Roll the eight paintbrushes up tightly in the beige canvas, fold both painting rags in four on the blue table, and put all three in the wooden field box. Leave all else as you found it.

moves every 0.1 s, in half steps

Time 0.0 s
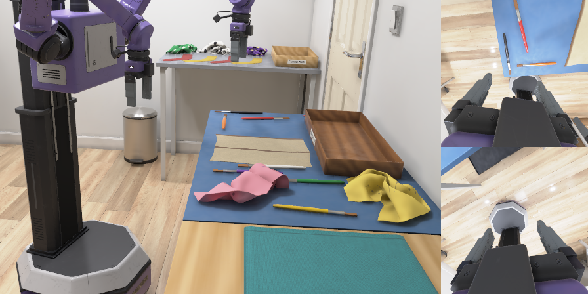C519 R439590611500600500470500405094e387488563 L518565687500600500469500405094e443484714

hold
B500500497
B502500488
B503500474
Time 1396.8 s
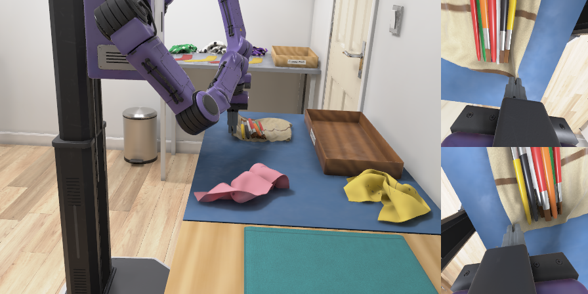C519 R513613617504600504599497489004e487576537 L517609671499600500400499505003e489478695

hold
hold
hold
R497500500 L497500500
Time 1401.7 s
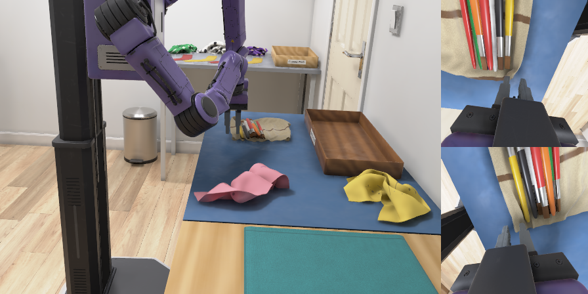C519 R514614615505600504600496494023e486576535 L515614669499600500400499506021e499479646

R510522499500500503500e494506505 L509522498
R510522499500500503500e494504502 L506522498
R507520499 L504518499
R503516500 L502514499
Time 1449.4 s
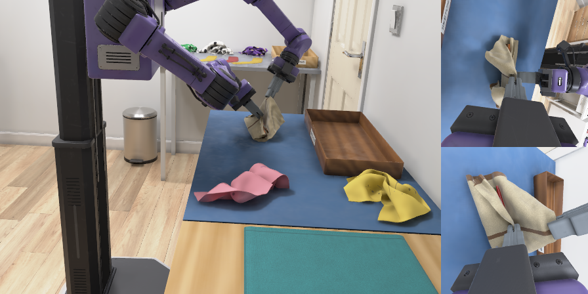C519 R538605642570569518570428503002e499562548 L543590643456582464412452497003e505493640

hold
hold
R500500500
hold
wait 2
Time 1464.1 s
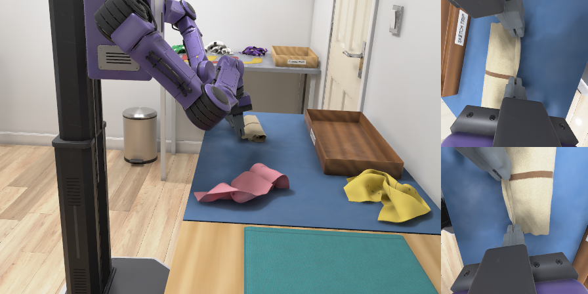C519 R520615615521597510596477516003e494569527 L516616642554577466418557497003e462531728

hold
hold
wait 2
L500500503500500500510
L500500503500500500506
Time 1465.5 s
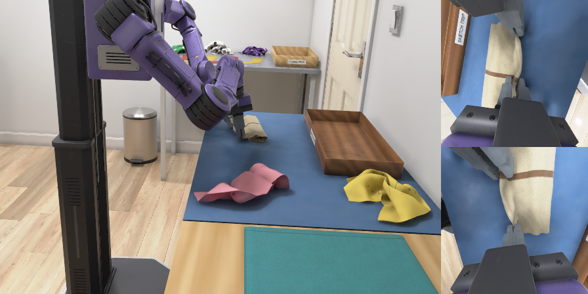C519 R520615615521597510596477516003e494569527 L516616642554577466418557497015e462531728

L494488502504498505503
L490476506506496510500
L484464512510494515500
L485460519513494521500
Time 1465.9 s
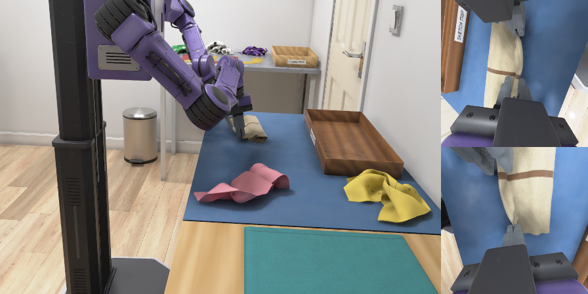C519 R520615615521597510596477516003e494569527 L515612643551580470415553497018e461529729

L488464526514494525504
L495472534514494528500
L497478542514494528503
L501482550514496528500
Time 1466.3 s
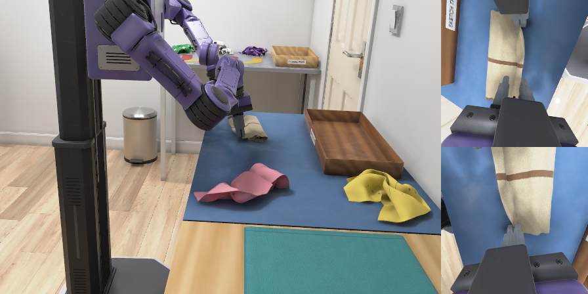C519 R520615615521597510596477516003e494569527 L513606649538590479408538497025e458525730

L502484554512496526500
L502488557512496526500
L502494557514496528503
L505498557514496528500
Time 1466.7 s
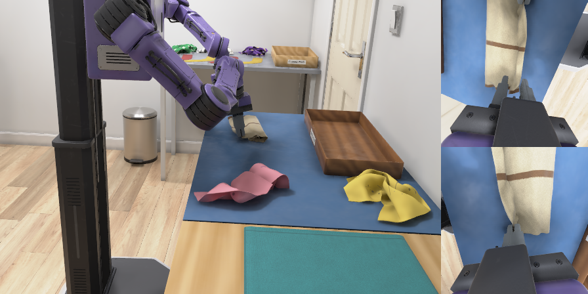C519 R520615615521597510596477516003e494569527 L513605659524596486403524497028e455523731

L506502556512498526500
L505502549510498523500
L503504537507498518500
L503502521505500512500
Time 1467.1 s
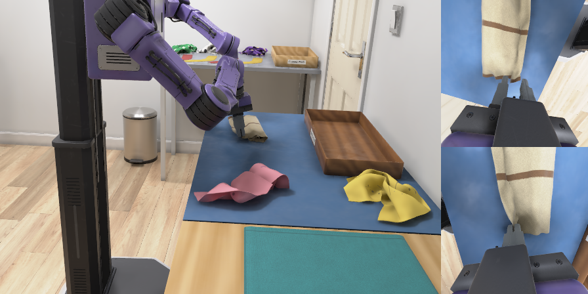C519 R520615615521597510596477516003e494569527 L514605666511599491401511497028e456522731

L502502511
hold
hold
hold
L500506500
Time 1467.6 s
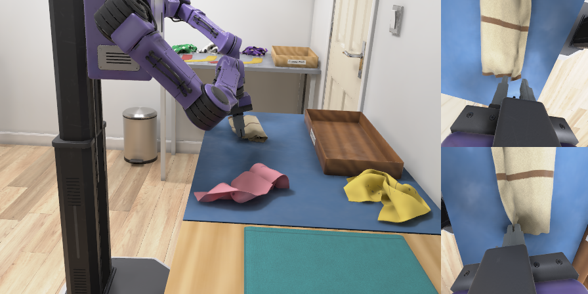C519 R520615615521597510596477516003e494569527 L514605667510599492400509498028e457522731

L500512500501498502500
L500520500
L503524500503500503497
L504528502
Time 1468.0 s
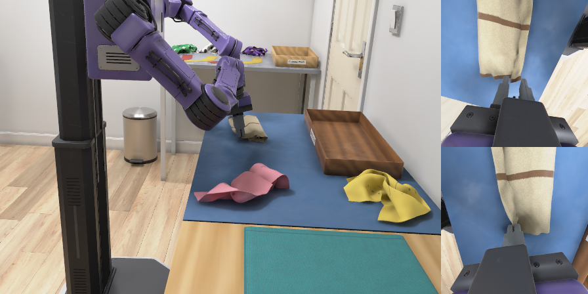C519 R520615615521597510596477516003e494569527 L514609667508599493400508497025e459522730

L504528502
L503530500501500502500
L502530499
L502526499503500503500
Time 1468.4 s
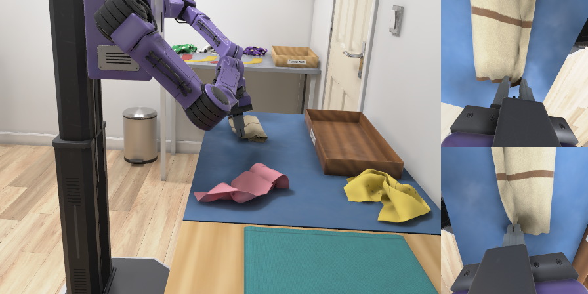C519 R520615615521597510596477516003e494569527 L515614667507600494400507498025e462523729

L503520500
hold
hold
hold
hold
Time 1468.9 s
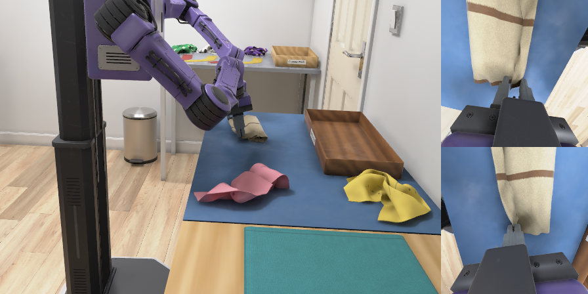C519 R520615615521597510596477516003e494569527 L515616668506600495400506498025e464523728

L499500498500500500496
hold
L500500500500500500496
L500500500500500500495
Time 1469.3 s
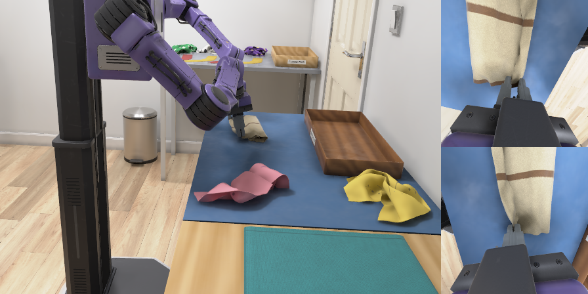C519 R520615615521597510596477516003e494569527 L515616667506600495400506498018e464523728

L500500500500500500496
L500500500500500500496
L500500500500500500496
hold
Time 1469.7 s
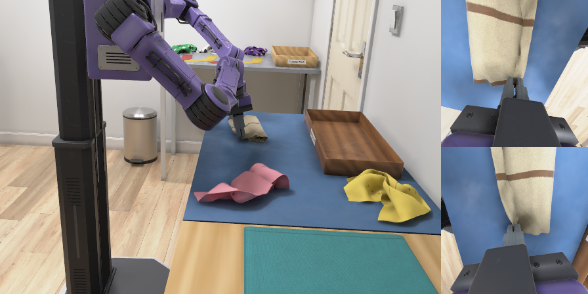C519 R520615615521597510596477516003e494569527 L515616667506600495400506498009e464523728

L500500500500500500497
hold
L500500500500500500507
hold
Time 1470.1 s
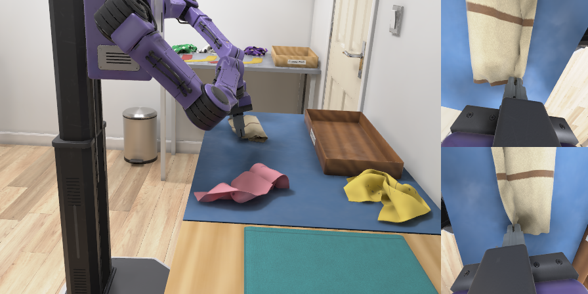C519 R520615615521597510596477516003e494569527 L515616668506600495400506498005e464523728

hold
hold
hold
hold
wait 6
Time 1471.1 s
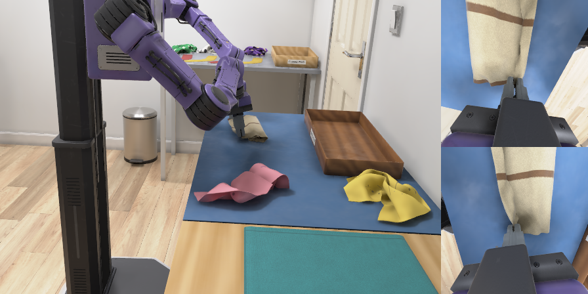C519 R520615615521597510596477516003e494569527 L515616668506600495400506498008e464523728

hold
hold
hold
hold
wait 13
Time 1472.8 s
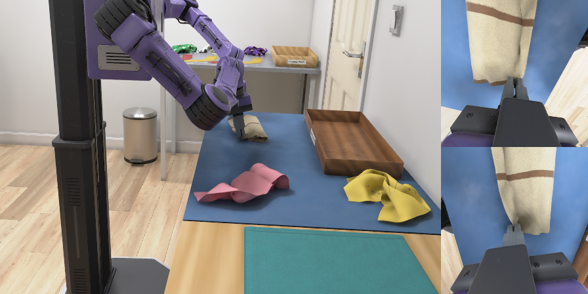C519 R520615615521597510596477516003e494569527 L515616668506600495400506498008e464523728

hold
hold
hold
hold
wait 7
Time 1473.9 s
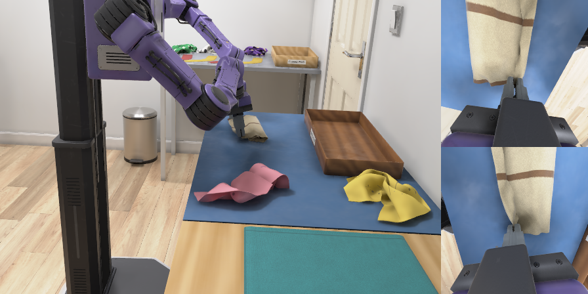C519 R520615615521597510596477516003e494569527 L515616668506600495400506498008e464523728

hold
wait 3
L500498500500500500497
hold
hold
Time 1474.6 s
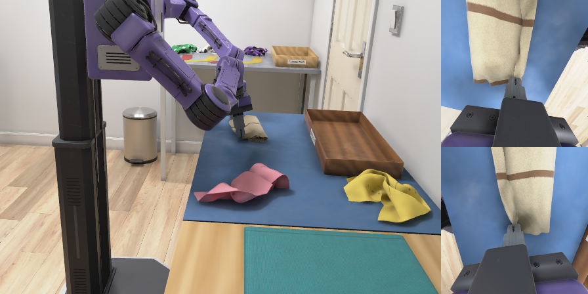C519 R520615615521597510596477516003e494569527 L515616668506600495400506498002e464523728

L499500498500500500497
hold
hold
L500500500500500500505
hold
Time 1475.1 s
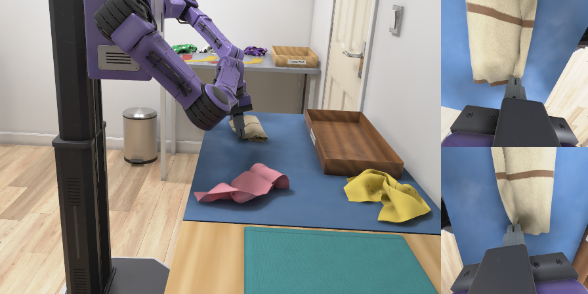C519 R520615615521597510596477516003e494569527 L515616667506600495400506498002e464523728

hold
hold
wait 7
R500496500 L497496500
R498492501498502501500 L494490500
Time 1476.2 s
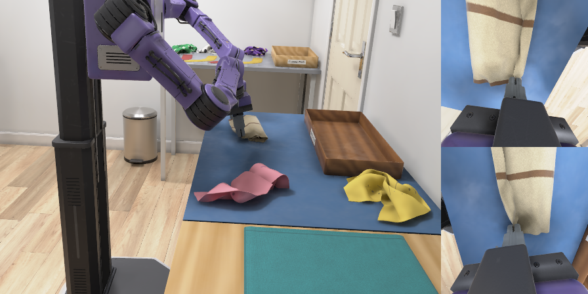C519 R520615615521597510596477516003e494569527 L515616667506600495400506498002e464523729

R498482501500502503500 L489480499
R498474501498504504500 L486470499
R498464501500504506500e508490509 L486460499
R500460503500506506500e511490512 L489454499
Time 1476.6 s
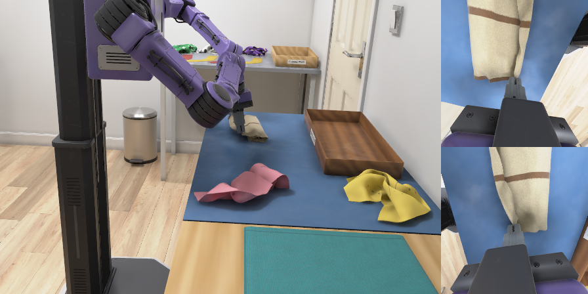C519 R520611615520598509597479515003e495568528 L513611667507600494400506498002e461522730

R503458503500506506500e512488511 L496450498
R507460502e514486509 L503448497500500503500
R514460501500504503500 L513448499
R520462501500502503500 L520448499
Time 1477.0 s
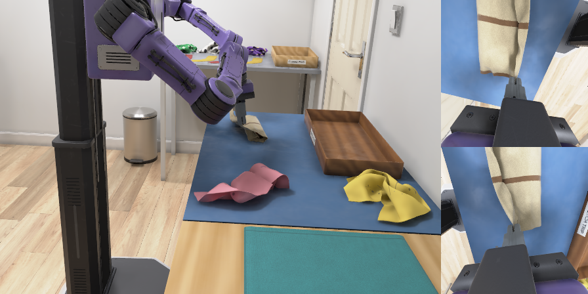C519 R521604616517598508598482512003e497565530 L513603667506600494400506497002e458521730

R527464500501504504500 L528448499500500503500
R531466499 L534450500501500504500
R534470500501504504500e514484509 L538456498
R537472500e512486511 L540462500501500504500
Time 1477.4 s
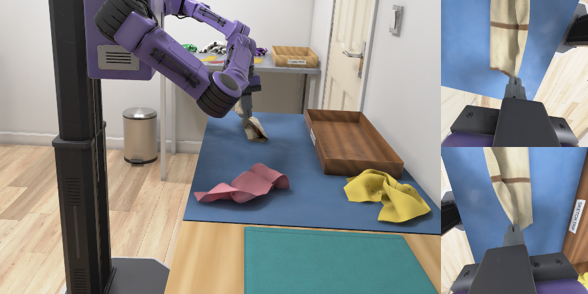C519 R526598616516598508598484510003e500562531 L518594667504600495400504497002e461518730

R537476500501504504500e509488511 L540468500
R537480500 L543472500500500503500
R537482500500504503500 L544476499500500503500e532492488
R537484500500502503500 L547478499
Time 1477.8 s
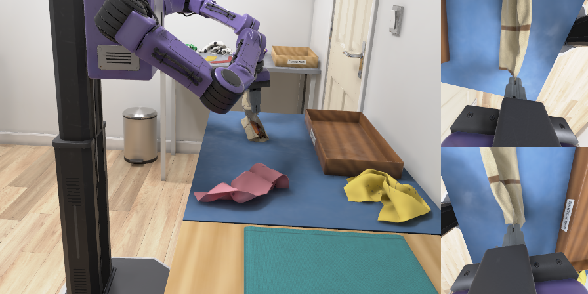C519 R532594616514599508599486508003e502559533 L525589667502600495400502498002e466516728

R540486500500504503500 L551482501500500503500
R543488500 L554484501500500503500
R540492500501502502500e505492514 L551488501500500503500
R537492500501502502500e503496513 L545490500
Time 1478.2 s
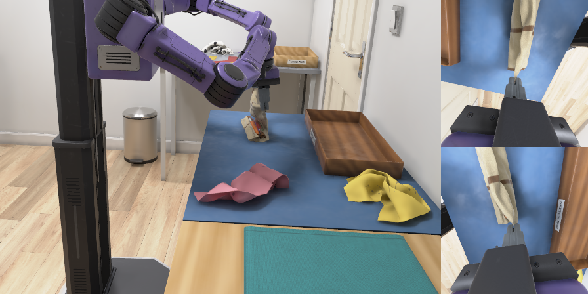C519 R539592616512599508599487507003e504557535 L534586668500600495400500497002e472514725

R527496500501502502500 L535494501
R518498500 L524498500
L513498499500500500500
hold
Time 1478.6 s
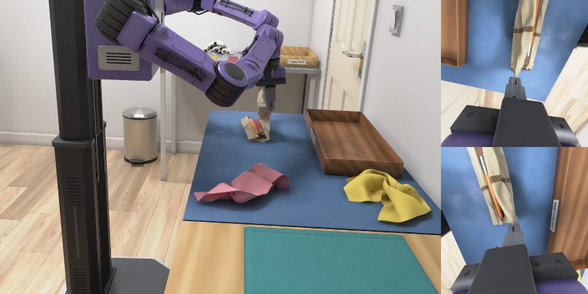C519 R543592616511599508599488506003e504556536 L539586668500600495400500497002e476514723

L500500500
hold
hold
L500500500
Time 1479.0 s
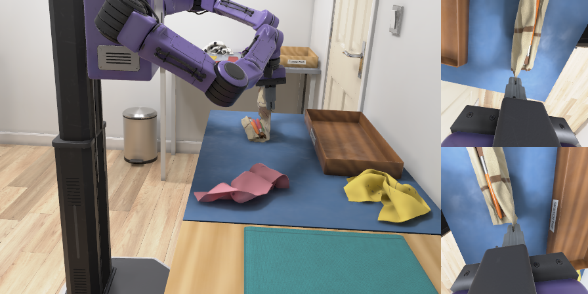C519 R543592616511599508599488506003e504556536 L539586668500600495400500497002e476514723

hold
hold
R503500500 L503500500
R507500499 L508500501
R514502501501500502500 L516504500500500503500
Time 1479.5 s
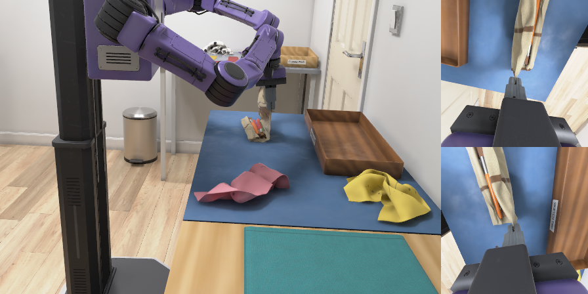C519 R543592616511599508599488506003e504556536 L540586668500600495400499497002e476514723

R521504500 L524506500
R528508499 L533510501501500504500
R533510498e500498516 L538512501501500504500
R536512498500500500500e500498518 L541514501500500506500e536506477
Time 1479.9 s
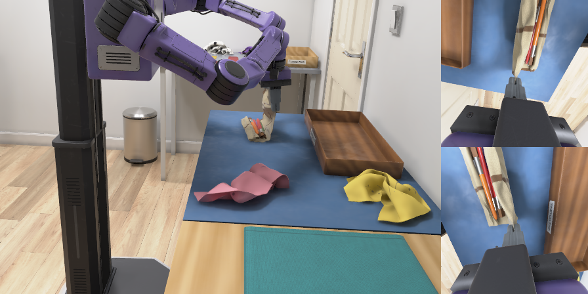C519 R546593616510599509599489506003e504555538 L544587668498600495400497498002e481513720

R534514500e500498518 L542516503500500506500e534510475
R534516500498500501500e502496517 L542520503500500506500
R533516501e502496517 L540522503501500504500
R531518499501500502500e502498517 L538524501501500504500
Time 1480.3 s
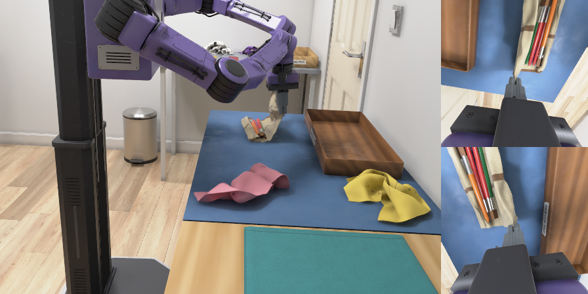C519 R553596616510599508599490506003e504555541 L552590669493600495400493498002e487515716

R528518499501502502500 L537524500500500506500
R527520498501502502500 L535526501501500507500
R526524499500502503500 L535530501501500507500
R526526499 L535532501501500507500
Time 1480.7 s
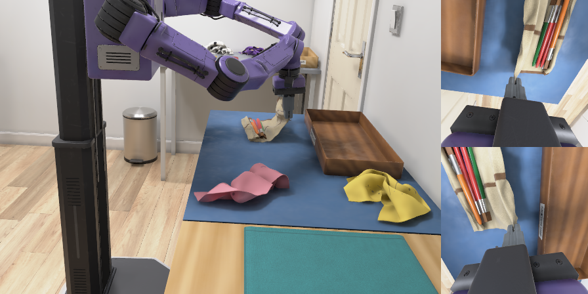C519 R558599616508599508599491505003e505554544 L558595669489599495401489498002e493517710

R524528500 L533536501501500507500
R523528499501502502500 L530538501501500507500
R520530499 L527540500501500507500
R517530498501502502500e499502520 L524540500501500507500
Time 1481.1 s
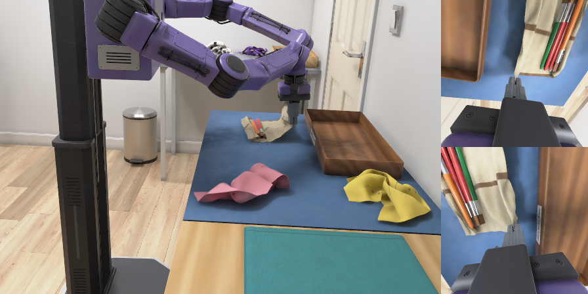C519 R562604616507599508600493505003e505553547 L563601669484599495401484498002e499521703

R513532499500502503500e496504520 L520540501501500507500
R510532499e494504518 L517540501501500507500
R510534499500502503500e494502518 L514542501500500506500
R508534501 L513542499500500506500
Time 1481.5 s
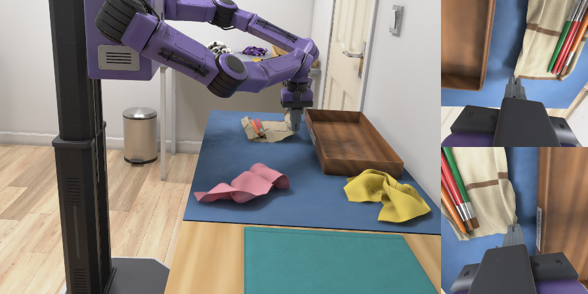C519 R564610616505600508600494504003e504554550 L566608669480598495402480498002e503525697

R507534499501502502500 L510542499501500507500
R506530500 L509538498
R504526499 L506534500501500504500
R502518499500502500500 L503524500
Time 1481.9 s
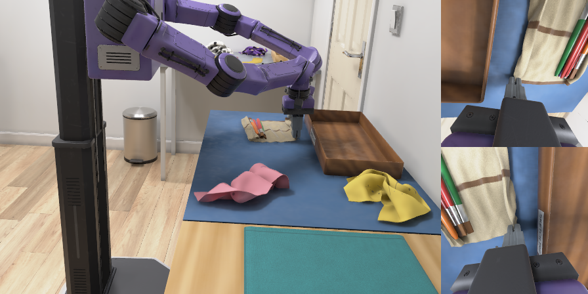C519 R565615616504600509600495503003e503554552 L568615669476597495403476498002e505530690

R500512500 L501516502500500503500
hold
hold
hold
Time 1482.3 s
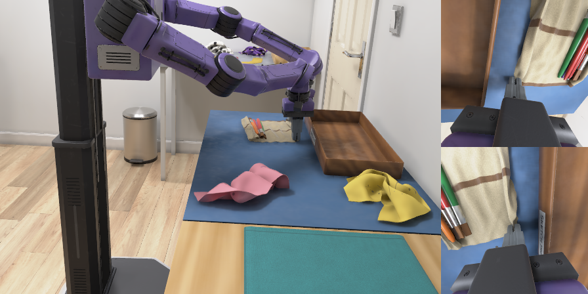C519 R565617616505600509600495502003e503554552 L568617669475597495403475498002e506532688

R500500500
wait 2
R500500500500500500510 L502500499500500500510
R503500500500500500513 L502500499500500500514
L502500499
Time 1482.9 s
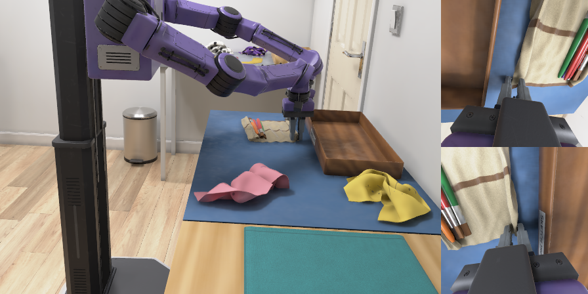C519 R565617616505600509600495502016e503554553 L568617669475597495403475498016e506532688

R503498500 L503500500
R500494500 L503494500
R500488500 L502486499500500497500
R497476500 L496472498500500494500
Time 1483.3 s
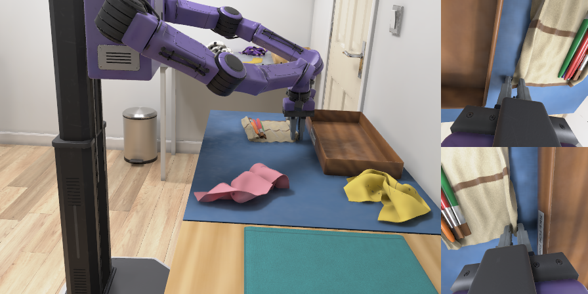C519 R566616616505600509600495502016e503553553 L569616669475597495403475498016e506532688

R493466498498500501503 L487462501501500492503e484472549
R482460497e501506480 L474456501501500492503
R472458498e499512474 L460456500501500492500
R462462499499500498500e497518469 L451460498498498491500
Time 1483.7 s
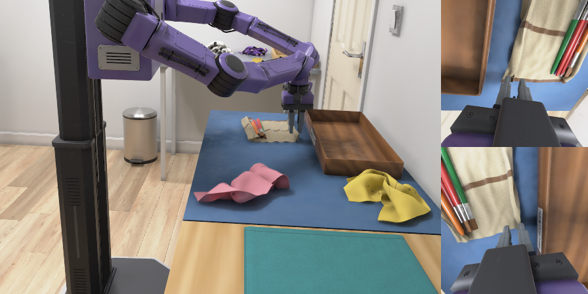C519 R564611616504600508600496502019e504554550 L566611669480598496402480498019e502526697

R455466497e497516466 L442466497498498491500
R449472496e495516467 L438474499499500493500
R446478496498500501500e494516468 L433480500499500493500
R445484498e492518473 L433484500499500493500
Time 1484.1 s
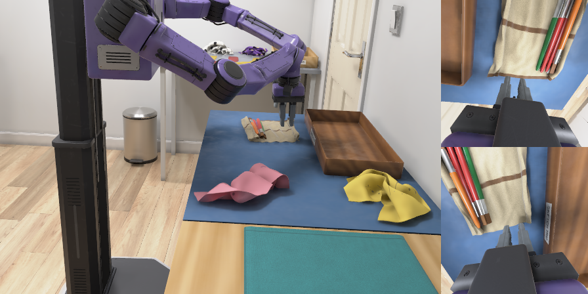C519 R555604615505600508600494502019e503557544 L556605669486599495401486497019e494521709

R443488499498500501500 L432488498499500493500
R442492497 L432492498
R442494497497500500503 L432494498499500496500
R442498497e490514479 L432496498499500496500
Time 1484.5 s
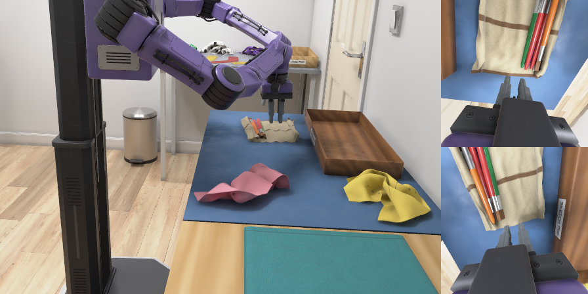C519 R547603615506600507600494502019e502559539 L546603669490599495401489497019e486519717

R441500499e488516484 L433498500499500493503
R442504500e488518484 L432504501499500493500
R442506500498500501500e490514485 L433506502501500492500
R448510501e491514487 L439508500499500493500
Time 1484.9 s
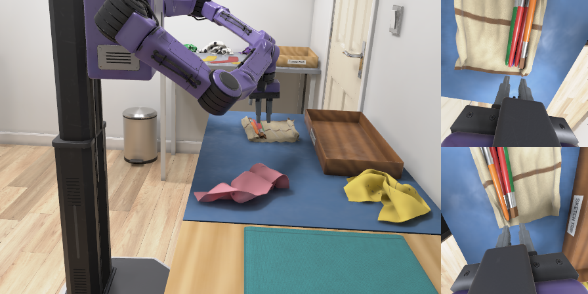C519 R536603615506600506600494502022e500562535 L533603669495600495400494497022e476519723

R455510500497500500500e491512489 L448510498499500493500
R467510499 L460512500499500493500
R479510500 L474510501
R489506499 L487506501
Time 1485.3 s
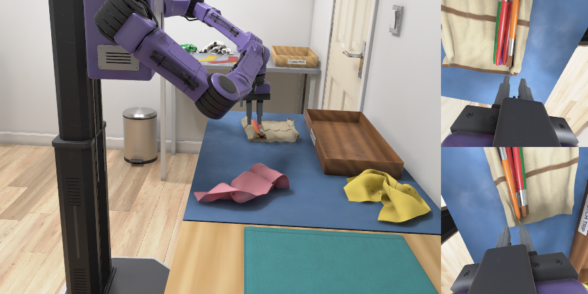C519 R530605615506600505600494502022e499564534 L525605669499600494400499497022e470520726

L494502500
hold
hold
R500502497499500498500 L498502501500500497500
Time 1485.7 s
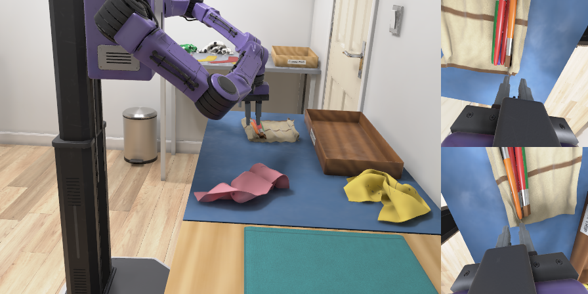C519 R529605615506600505600494502022e499564534 L525605669499600494400499497022e469520727

R500506497499500496500 L498506501502500493500
R500514494498500491500 L497514503501500489500
R501520492498500489500 L496520501502500485500
R502524490497500487500 L494526502504500483500
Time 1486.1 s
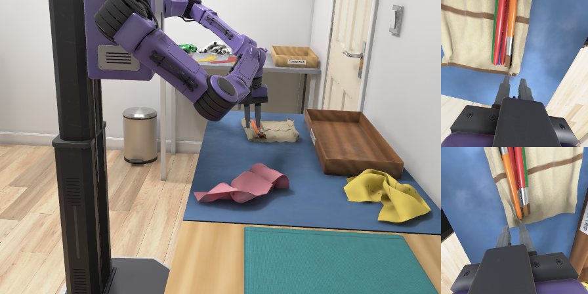C519 R529607614510599504599490502022e498565533 L524607669505600495400504497022e468521727

R502526493495500486500e489514496 L496528501503500482503
R505528496495500486500e489514499 L497528503503500482500
R505530496495500486500e487514501 L497530503503500482500
R506528498495500486500 L498530501503500482500
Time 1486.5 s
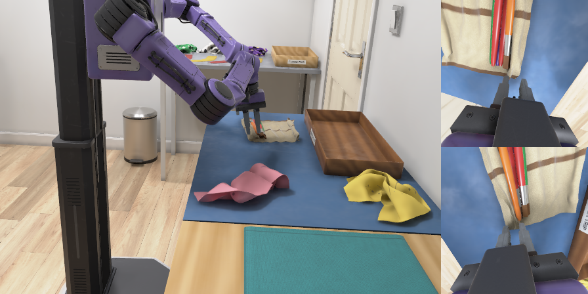C519 R530612613519598501598481503022e496567532 L524613669516599498401516497025e465522728

R506528498495500486500 L500528500503500482500
R504524499497500487500 L502524499502500485500
R504518499498500491500 L502518499501500489500
hold
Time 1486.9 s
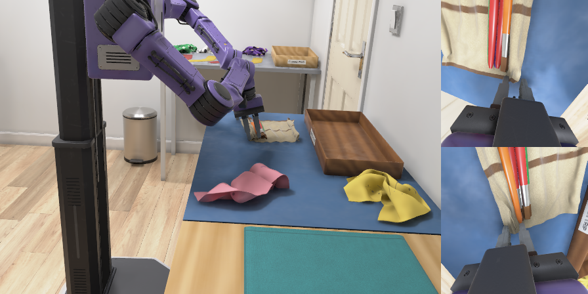C519 R531616613526597499597474503022e495568532 L524617669524597499403524497025e465524728

L502504499499500496500
R500502500 L500500500
hold
hold
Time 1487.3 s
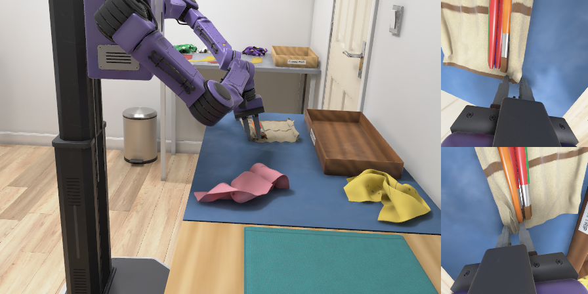C519 R531616613526597499597474503022e495568532 L524617669526597498403526497025e464524728

hold
hold
hold
hold
